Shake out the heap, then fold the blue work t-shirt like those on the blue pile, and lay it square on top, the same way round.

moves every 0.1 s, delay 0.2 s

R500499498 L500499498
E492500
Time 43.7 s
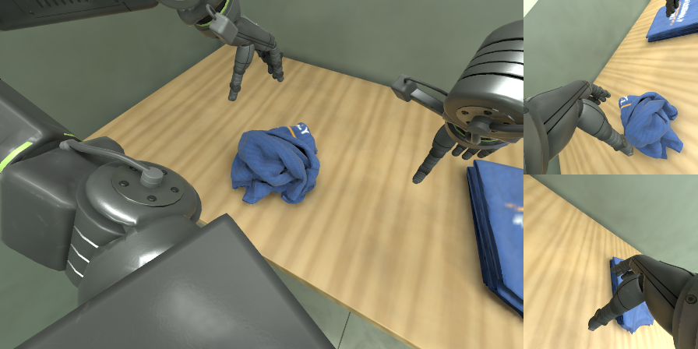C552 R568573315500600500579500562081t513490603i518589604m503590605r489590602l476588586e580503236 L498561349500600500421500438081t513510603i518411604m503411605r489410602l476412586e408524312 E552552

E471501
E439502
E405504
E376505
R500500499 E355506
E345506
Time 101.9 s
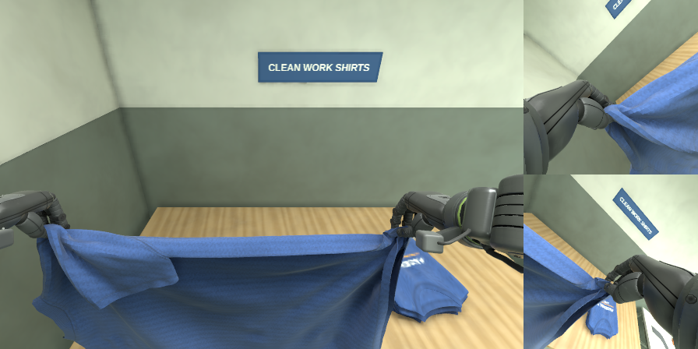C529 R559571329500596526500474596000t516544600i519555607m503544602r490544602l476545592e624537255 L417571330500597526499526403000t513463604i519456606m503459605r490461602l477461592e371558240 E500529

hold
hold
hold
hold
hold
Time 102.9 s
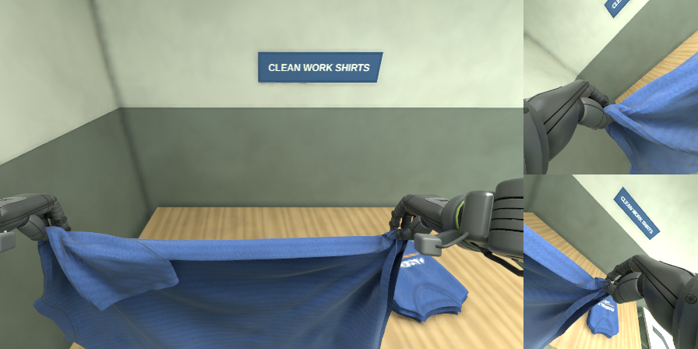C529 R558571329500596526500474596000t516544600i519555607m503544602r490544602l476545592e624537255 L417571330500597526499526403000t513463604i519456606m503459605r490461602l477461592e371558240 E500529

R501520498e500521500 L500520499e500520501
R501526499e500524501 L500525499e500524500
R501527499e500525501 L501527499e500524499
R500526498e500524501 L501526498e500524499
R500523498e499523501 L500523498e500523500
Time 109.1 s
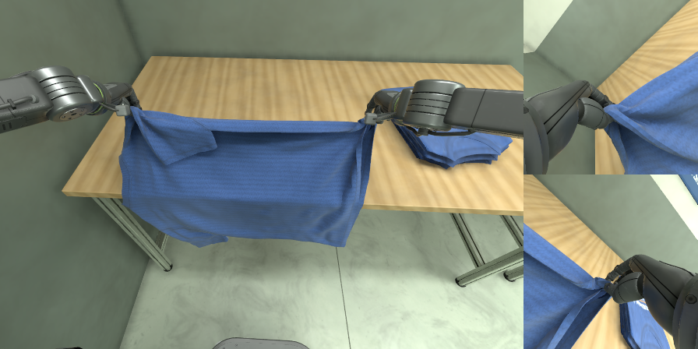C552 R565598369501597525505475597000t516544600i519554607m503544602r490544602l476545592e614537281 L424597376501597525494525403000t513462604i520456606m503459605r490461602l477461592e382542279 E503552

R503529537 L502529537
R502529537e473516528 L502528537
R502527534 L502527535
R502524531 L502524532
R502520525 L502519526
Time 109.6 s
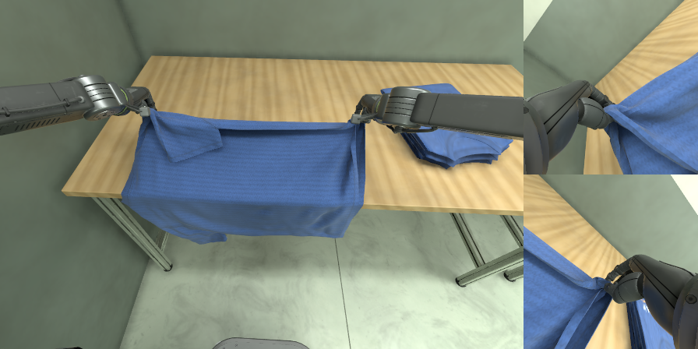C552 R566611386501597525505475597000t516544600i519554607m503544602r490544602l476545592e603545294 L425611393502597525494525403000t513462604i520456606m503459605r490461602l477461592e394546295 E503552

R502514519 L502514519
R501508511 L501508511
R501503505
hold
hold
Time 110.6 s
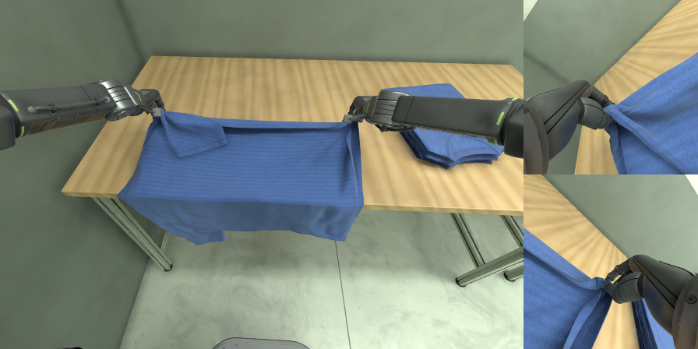C552 R567618394501597526505474597000t516544600i519554607m503544602r490544602l476545592e596549299 L426617402502597526495526404000t513462604i520456606m503459605r490461602l477461592e402550302 E503552

hold
L500499498
hold
hold
B502500500
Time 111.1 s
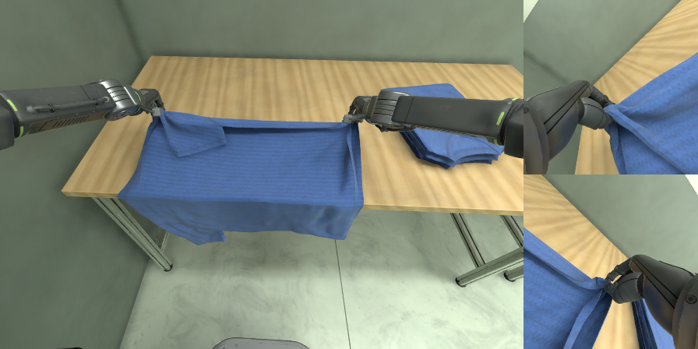C552 R567618394501597526505474597000t516544600i519554607m503544602r490544602l476545592e596549299 L425617401501597526495526404000t513462604i520456606m503459605r490461602l477461592e402550302 E503552

B507500500
B515500500
B524500500
B532500500
B539500500
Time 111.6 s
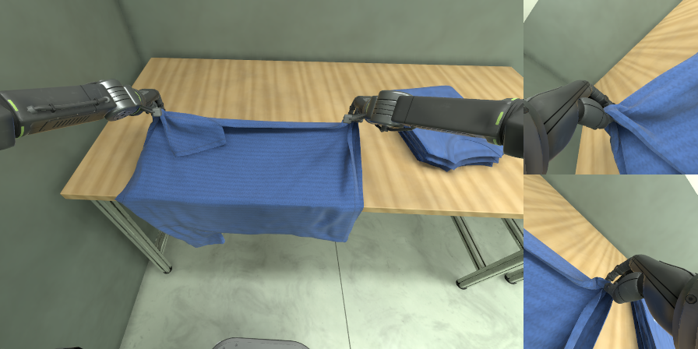C551 R567617395502597526505474596000t516544600i519554607m503544602r490544602l476545592e596550299 L425617402502597526495526404000t513462604i520456606m503459605r490461602l477461592e402550302 E503552

B545500500
B549500500
B552500500
B555500500
B555500500
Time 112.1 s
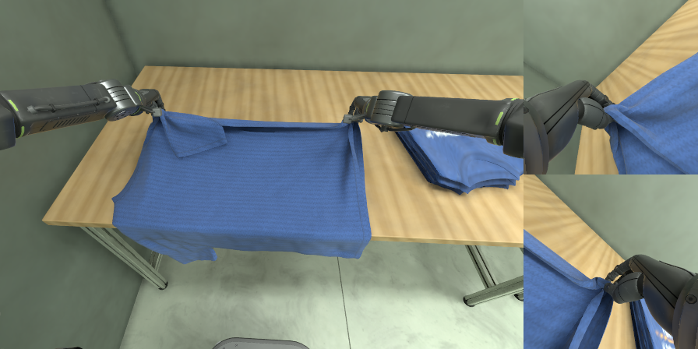C552 R567618394502597526505474597000t516544600i519554607m503544602r490544602l476545592e596549296 L425617402501597526495526404000t513462604i520456606m503459605r490461602l477461592e402550300 E503552

B554500500
B551500499
B547500499
B542500500
B535499501
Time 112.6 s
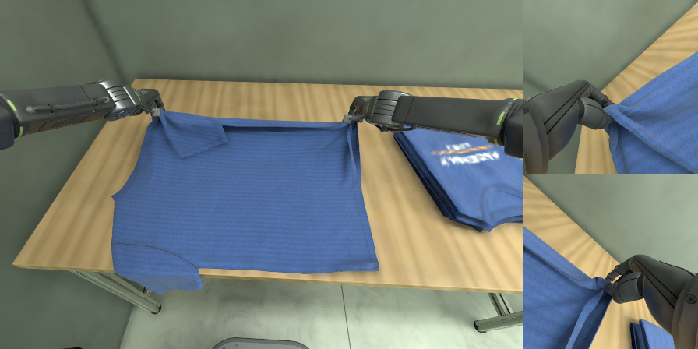C552 R567618394502597525505475597000t516544600i519555607m503544602r490544602l476545592e596549296 L425617401501597526495526404000t513462604i520456606m503459605r490461602l477461592e402550299 E503552

B528499500
B519500500
B511500500
hold
hold
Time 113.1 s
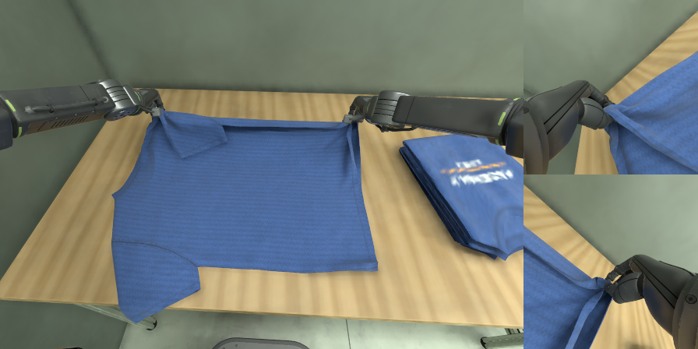C552 R567618393501597525505475597000t516544600i519555607m503544602r490544602l476545592e596549297 L425617401501597526495526404000t513462604i520456606m503459605r490461602l477461592e401550300 E503552

hold
hold
hold
hold
hold
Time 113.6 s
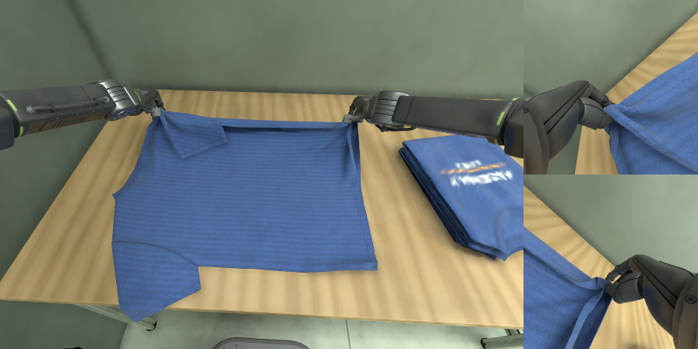C552 R567618394501597526505474597000t516544600i519555607m503544602r490544602l476545592e596549299 L425617402502597526495526404000t513462604i520456606m503459605r490461602l477461592e402550302 E503552

hold
hold
hold
hold
hold
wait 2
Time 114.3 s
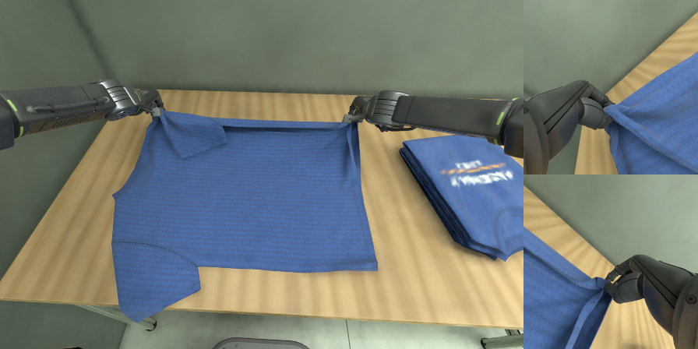C552 R567618394502597526505474597000t516544600i519555607m503544602r490544602l476545592e596549299 L425617401501597526495526404000t513462604i520456606m503459605r490461602l477461592e402550302 E503552

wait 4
R500502502501500501500 L501502501501500499500
R501505505502499502500 L501506505502500498500
R501511511503499503500 L501511510503501497500
R502514515505499503500 L500516514504501496500
R502519519506499504500 L500520516505501495500
R502521520507498505500 L499524517505501495500
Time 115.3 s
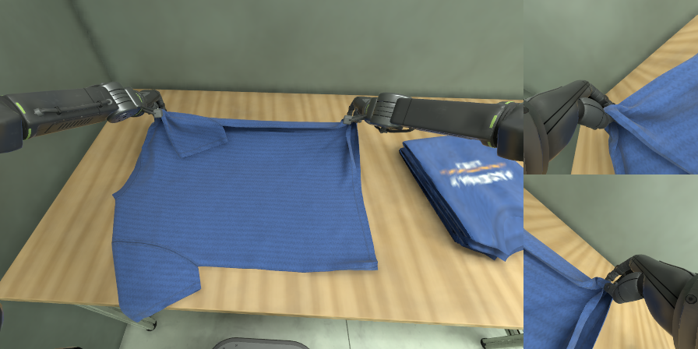C552 R567620397499596527505473596000t516544600i519555607m503544602r490544602l476545592e595551299 L426620404504596528495528404000t513462604i520456606m503459605r490461602l477461592e403552303 E503552

R502524520507497506500 L499525516506501494500
R502525519508497506500 L499525516508502494500
R503525517508498506500 L500523514508502494500
R502523514508498506500 L501520512508503494500
R502520510506499505500m501495498 L502516509506502495500
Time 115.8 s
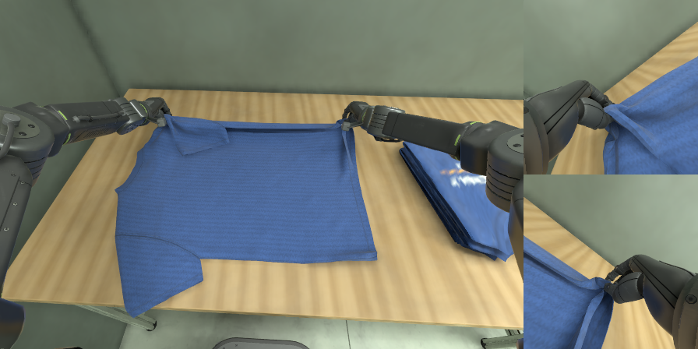C552 R567630406490592537504463593000t516544600i519555607m503544602r490544602l476545592e587566302 L425631412514592536496537407000t513462604i520456606m503459605r490461602l477461592e417562310 E503552

R502515506505499504500 L503512505504502496500e533552495
R501509503 L503508500e524540495
Rt503527479
hold
R500499497
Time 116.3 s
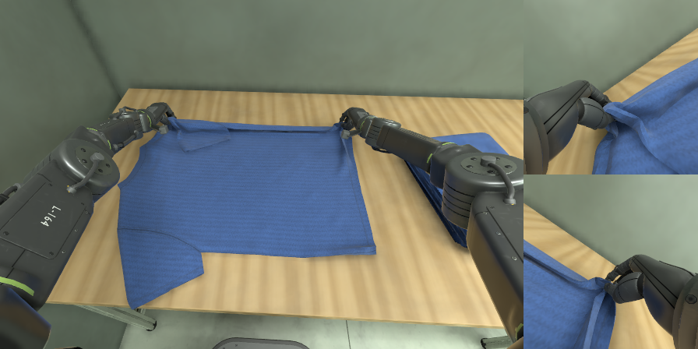C552 R568636410484589542505458591000t516544600i519555607m503544603r490544602l476545592e581575303 L426636415520590540495542409000t513462604i520456606m503459605r490461602l477461592e428577310 E503552

hold
hold
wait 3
R499499496
hold
hold
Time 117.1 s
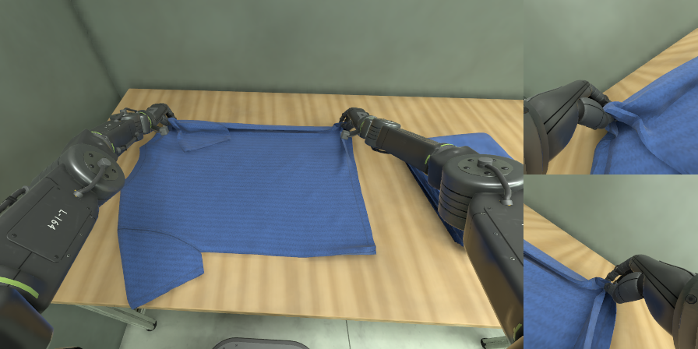C552 R568636410485589542505458591000t516544600i519555607m503544603r490544602l476545592e580576303 L426637415519589540495542409000t513462604i520456606m503459605r490461602l477461592e429579310 E503552

hold
hold
L500498496t506466476i495526486m502511493r500499500l499498500
L499499496t503478488i497516492m501505496r500497500l499496500
L498499495t500501499i498499498m501494499r500490500l499490501
L498499495t500504501i499500499m501497500r500494500l499494500
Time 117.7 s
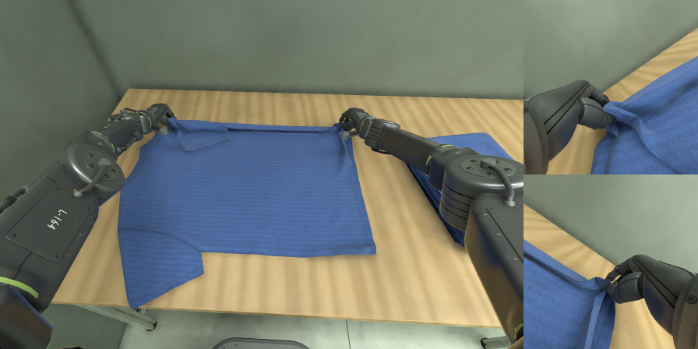C552 R568636410485589542505458591000t516544600i519555607m503544603r490544602l476545592e581576302 L426637415519589540495542409000t512463604i519455606m502459605r490460602l477459592e429579310 E503552

L497495496500499501500t500511501i500496498m501491500r500491500l500493500
L498489495498499502500t500517501i500490498m501486500r500490500l500490500
L498481492497498504500t500521500i500483499m501484500r500485500l501485500
L499477488495498505500t500513500i500487501m500488501l501488500
L499474485494498506500t500505500i500494501r500492500l501492499
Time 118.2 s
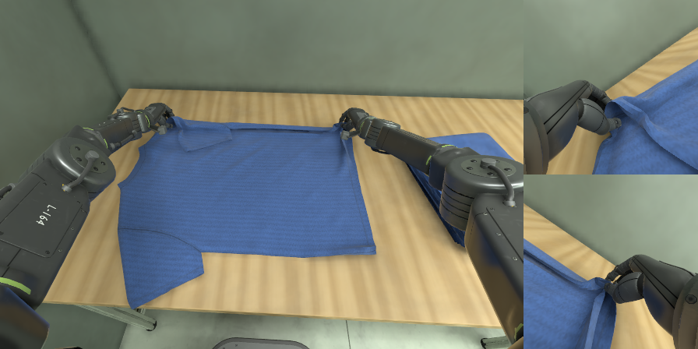C552 R568636410485589542505458591000t516544600i519555607m503544603r490544602l476545592e581576302 L425636415518590540495541409017t513475604i518447604m504445605r490447602l476446592e427576310 E503552

L499473482492498507500m499498500
L503474477492498507500l500498500
L507476474492498507500
L513480473492498506500
L518485475492499506500e493472495
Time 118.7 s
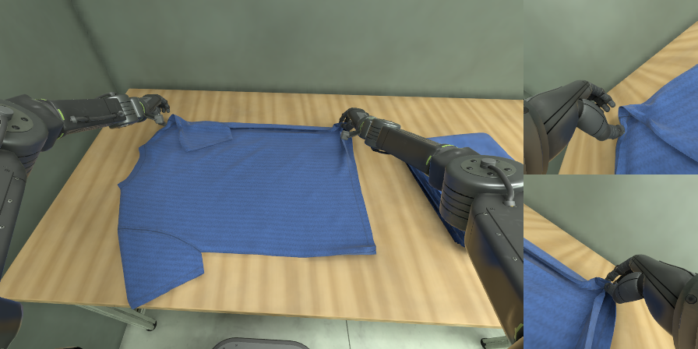C552 R568636410485589542505458591000t516544600i519555607m503544603r490544602l476545592e581576302 L424625408507595531495531405034t513484605i518437605m503437605r490437602l477435592e411554308 E503552

L520492480491499504500e502480500
L522499484490500502500e507489503
L523504488489500501500e511497506
L524509488489500501500e512503507
L525513488490500501500e512509508
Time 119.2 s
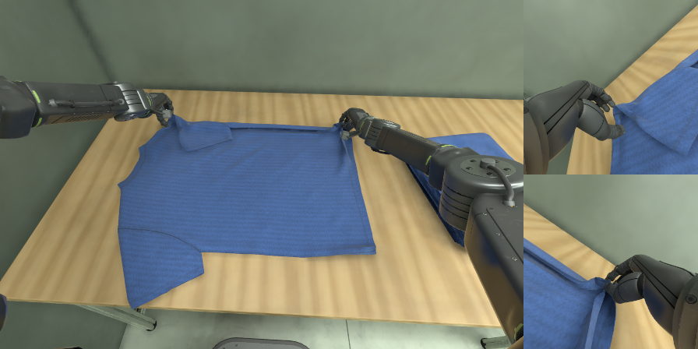C552 R568636410485589542505458591000t516544600i519555607m503544603r490544602l476545592e581576302 L432621401501598519495519402034t513484605i518437605m503437605r490437602l477435592e409546307 E503552

L525517488490500501500e511514506
L525519489491500500500e511519508
L522522490491500500500e512522506
R500499497 L519520492493500500500e511522505
L515517493495500500500
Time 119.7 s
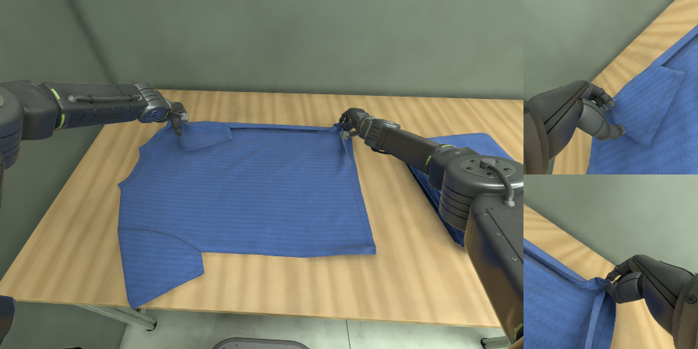C552 R568636410485589542505458591000t516544600i519555607m503544603r490544602l476545592e581576302 L441628397500600507495507400034t513484605i518437605m503437605r490437602l477435592e413550309 E503552

L509510495
L504505497499500500500
L502501498
hold
hold
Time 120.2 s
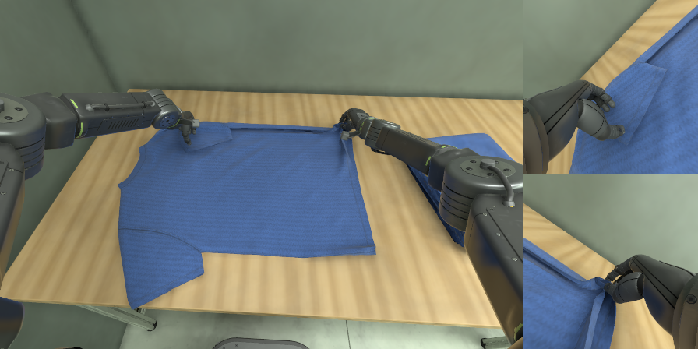C552 R568637410485589542505458591000t516544600i519555607m503544603r490544602l476545592e581576302 L445634395500600500495500400034t513484605i518437605m503437605r490437602l477435592e415555310 E503552

hold
L499500498
L498502497
L497504496
L497505496
L498505495
L498505495
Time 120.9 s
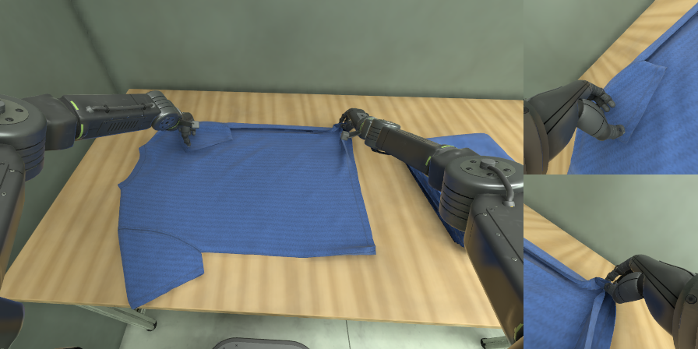C552 R568637410485589542505458591000t516544600i519555607m503544603r490544602l476545592e581576302 L445635395500600500495500400034t513484605i518437605m503437605r490437602l477435592e415556310 E503552

L498505495
L497505496
L497505496
L497505496
L497505495
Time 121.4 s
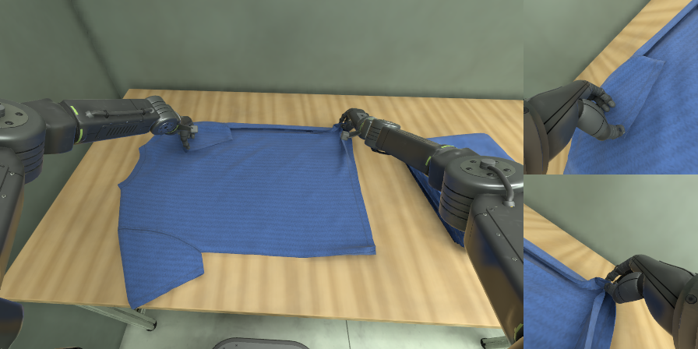C552 R568637410485589542505458591000t516544600i519555607m503544603r490544602l476545592e581576302 L444637394500600500495500400034t513484605i518437605m503437605r490437602l477435592e414557309 E503552

L498504496
hold
hold
hold
L501500498
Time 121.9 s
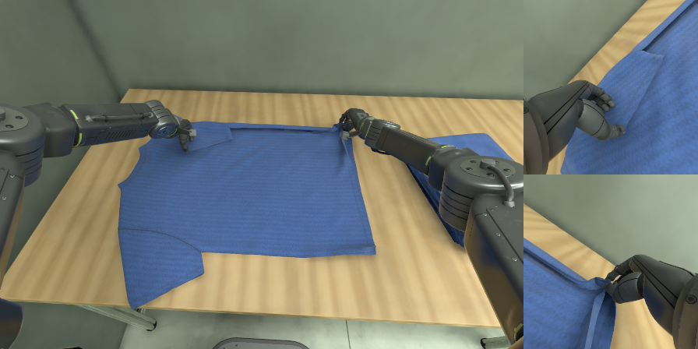C552 R568637410485589542505458591000t516544600i519555607m503544603r490544602l476545592e581576302 L443639393500600500495500400034t513484605i518437605m503437605r490437602l477435592e414558309 E503552

L501501498
hold
hold
L500500499
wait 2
L500499498
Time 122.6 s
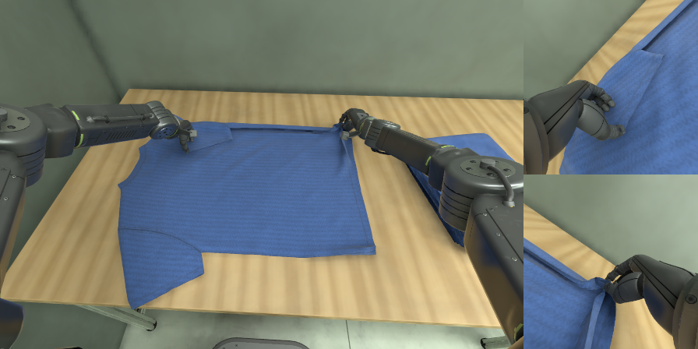C552 R568637410485589542505458591000t516544600i519555607m503544603r490544602l476545592e581576302 L443640393500600500495500400034t513484605i518437605m503437605r490437602l477435592e414559309 E503552

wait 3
L500500498
hold
Lt500498500i500502500m500502500r500502500l500502500
Lt500491499i500504500r500506500l500505500
Lt501482496i500509498m500504499l500505500
Lt502478494i500511498m500506499r500505500l500505500
Lt501486496m500506499r500504500l500504500
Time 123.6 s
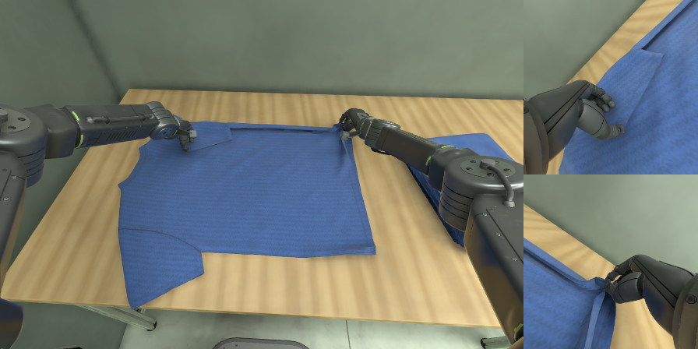C552 R568637410485589542505458591000t516544600i519555607m503544603r490544602l476545592e581576302 L443640393500600500495500400027t513479604i518440605m503439605r490440602l477439592e414559309 E503552

Lt500496499i500503500r500504500l500504500
Lt499503502m500503500r500505500l500505500
Lt499506503
Lt499506503i500499501r500503500l500503500
Lt499505502m500500501r500502500l500502500
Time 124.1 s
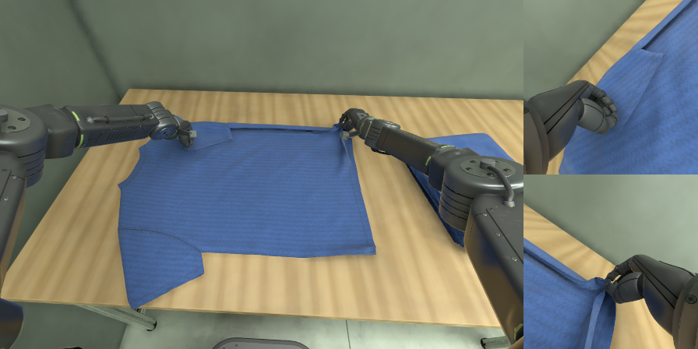C552 R568637410485589542505458591000t516544600i519555607m503544603r490544602l476545592e581576302 L443640393500600500495500400004t514464600i518449604m503445604r490447602l477445592e414559309 E503552

Lr500502500l500502500
Lt500502501m500501501r500502500l500502500
Lr500502500
Lt500502500l500502500
Lt500501500r500502500
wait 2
Lt500502501i500499501m500499500r500498500l500499500
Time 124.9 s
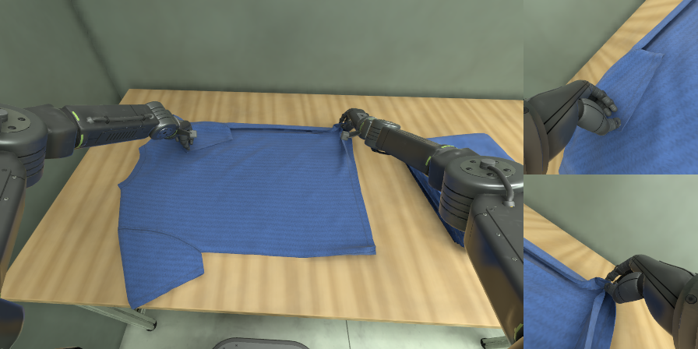C552 R568637410485589542505458591000t516544600i519555607m503544603r490544602l476545592e581576302 L443640393500600500495500400011t513471604i518448605m503447605r490452603l476451592e414559309 E503552

Lt500507501i500494501m500495500r500491500l500492501
Lt500513501i500489501m500489500r500488500l500487500
Lt500513500i500488500m500489500r500485500l500485500
Ll500489499
Lr500493500l501494499
Lt500502500
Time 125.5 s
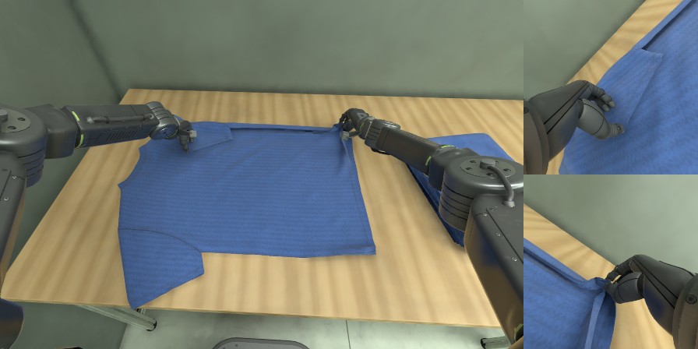C552 R568637410485589542505458591000t516544600i519555607m503544603r490544602l476545592e581576302 L443640393500600500495500400035t513484605i518437606m503436605r489438603l476436592e414559309 E503552

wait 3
L501500499
L501500501
L501501501
hold
hold
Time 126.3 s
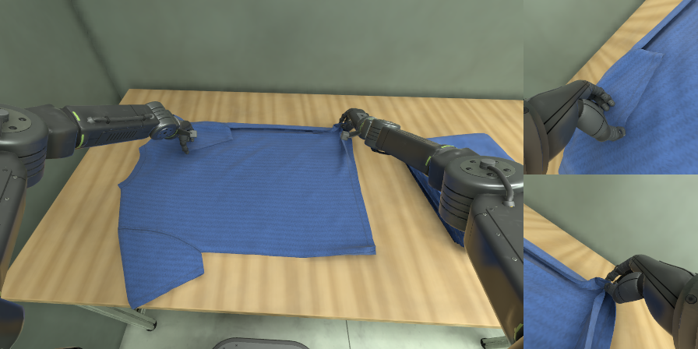C552 R568637410485589542505458591000t516544600i519555607m503544603r490544602l476545592e581576302 L443640393500600500495500400040t512487605i518435605m503435605r489434603l477433591e414559309 E503552

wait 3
Lm501499500
hold
L500499499
Lm500499500
hold
hold
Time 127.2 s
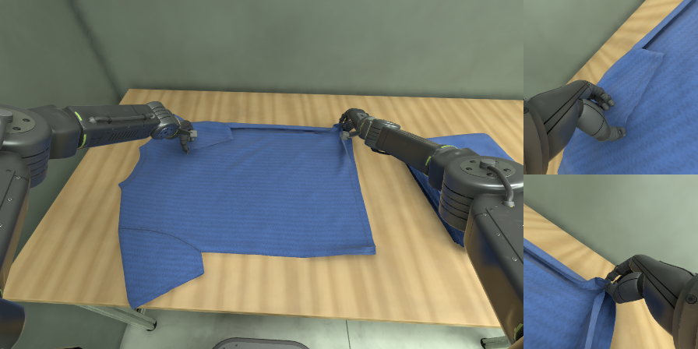C552 R568637410485589542505458591000t516544600i519555607m503544603r490544602l476545592e581576302 L443641393500600500495500400040t512487605i518435605m504435605r489434603l477433591e415559309 E503552

hold
Lt500497500i500502500m500502500r500503500l500503500
Lt501493499i500504500m500501500r500506500l500506500
Lt501481496i500510498m500505499
L500500498t502471491i499515496m500508498r500505500l500504500
Lt502473490i499515496m500509498r500504500l500504500
Lt502484494i500511498m500508499r500505500l500505500
Lt501494499m500505500r500505500l500505500
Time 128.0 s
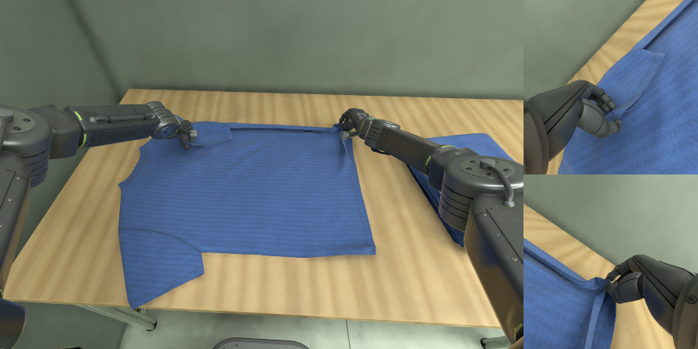C552 R568637410485589542505458591000t516544600i519555607m503544603r490544602l476545592e581576302 L443641393500600500495500400007t514464599i517447603m504441604r489441603l477439591e415560309 E503552

Lt501496500m500504500r500505500l500505500
Lt500499501i500506499m500503500r500505500l500505500
Lt499502501i499504499m500502500r500505500l500505500
Lt499504502i499503500m500501501l500504500
Lt499505502i500502500r500503499
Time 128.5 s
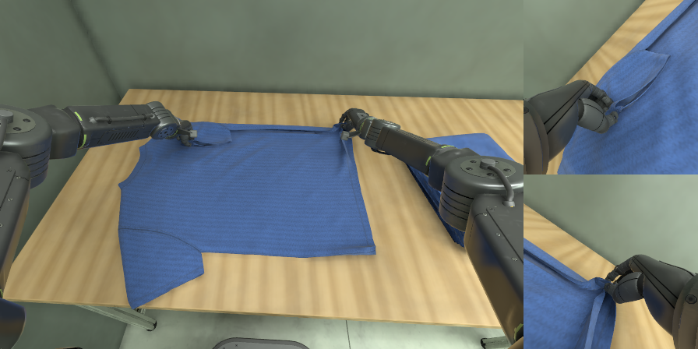C552 R568637410485589542505458591000t516544600i519555607m503544603r490544602l476545592e581576302 L443641393500600500495500400001t514461600i518448604m504447604r489448603l477446592e415560309 E503552

Lt499505502i500501501
Lr500502500l500501500
Lt500503501l500502500
Lt500502501
Lt500502501r500501500
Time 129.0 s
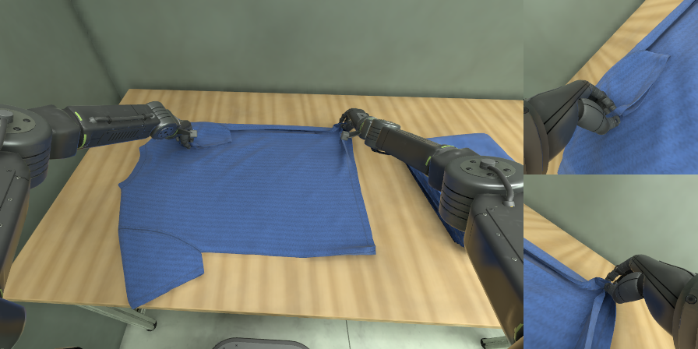C552 R568637410485589542505458591000t516544600i519555607m503544603r490544602l476545592e581576302 L443641393500600500495500400008t513469603i517450605m504448605r489452602l477451592e415560309 E503552

hold
Lm500501500r500501500
hold
Lt500499500l500501500
Lt500494498i500503499m500502500
Lt501488496i500506498m500504499r500501500
Lt501487496i500507498
Lt501489496i500507498m500503499
Lt503478488i499514494m500506497l500501500
Lt506466477i499522489m500511495r500501500
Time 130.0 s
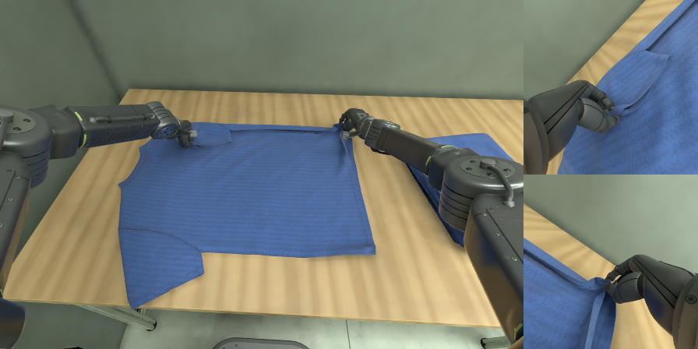C552 R568637410485589542505458591000t516544600i519555607m503544603r490544602l476545592e581576302 L443641393500600500495500400002t513465603i518451605m504451604r489454602l477453591e415560309 E503552

Lt506466476
Lr500501500l500501500
Lt506466476i499523488m501509496r500502500
Li499524488m501510496l500502500
Li499524488
Lt505466476
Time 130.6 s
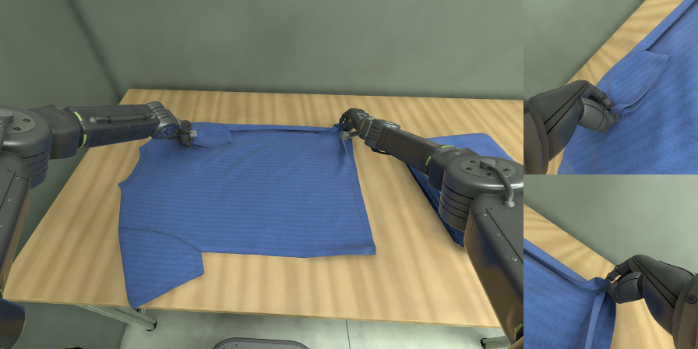C552 R568637410485589542505458591000t516544600i519555607m503544603r490544602l476545592e581576302 L443641393500600500495500400000t514464602i518451605m503453604r489456603l477454592e415560309 E503552

Lt505465476i498525488m501510495r500501500
Ll500501500
R500498497 L501498498
R500496496 L501495497500501500500t505465475i498526487m501510495r500501500
R500492494 L500491496501501500500
R500488492e516499494 L500485494502501500500i498527486l500501500e488497495
R499485489 L499481491504500500500r500501500
R499484487 L500480487504500500500m502509495
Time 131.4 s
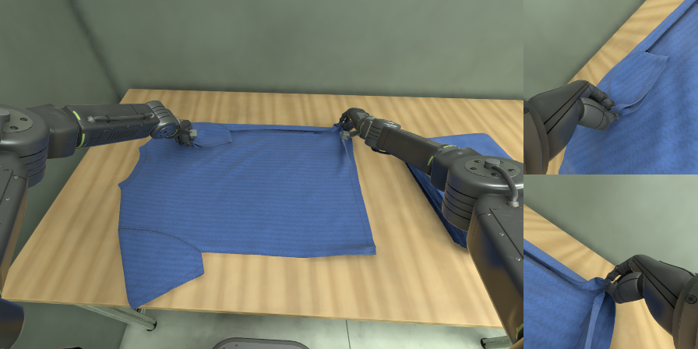C552 R568635409485589542505458591000t516544600i519555607m503544603r490544602l476545592e584575301 L443639393500600501494501400000t514461602i519450606m502456604r489458603l476457592e413558308 E503552

R499484486e521501488 L499481484505500500500
R499485485e519501488 L499484480504500500500
R499487484500499500500e518501488 L499486476504500500500
R499488483e517498489 L499488473504500500500
R499490483e516498489 L498491470504500500500
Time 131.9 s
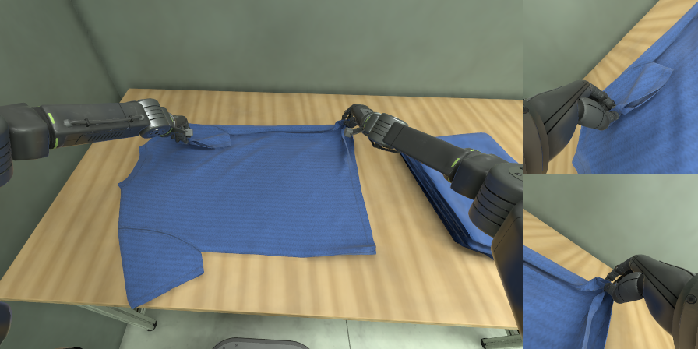C552 R567629404485589542505458591000t516544600i519555607m503544603r490544602l476545592e594575296 L442631388500600507494507400000t515461602i519450606m505456604r489459603l476458592e404554303 E503552

R499493483e514500490 L498493470504500499500
R500495483501500500500e513501490 L498495470504500499500
R500498483e511504490 L498497471504500499500
R499500483502500500500e510508488 L498499472504500500500
R498502483e507516486 L498502472505500500500
